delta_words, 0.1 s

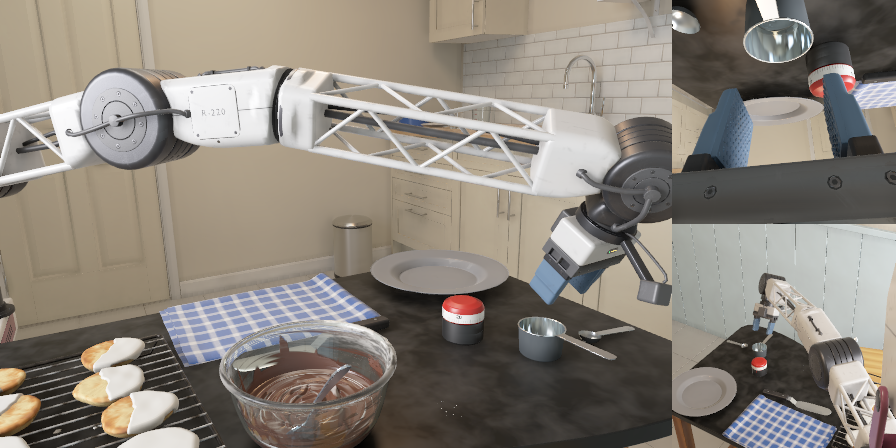R 293 257 667, -25 87 44, -87 0 -50, 55. Camera 374, -1 24 97, 100 3 0

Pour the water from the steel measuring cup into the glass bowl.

R right 8 down 29 near 12 tipaway 0
